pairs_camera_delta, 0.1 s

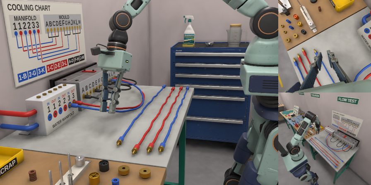R -102 45 885, -14 99 -2, -87 -12 49, 23. Base. Camera 398, -3 -96 -28

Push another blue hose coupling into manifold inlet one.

position x=+23 y=+21 z=-21 rotation rx=-0.3 ry=-10.6 rz=-3.0 | base forward=+0 left=+0 turn_left=+0.0
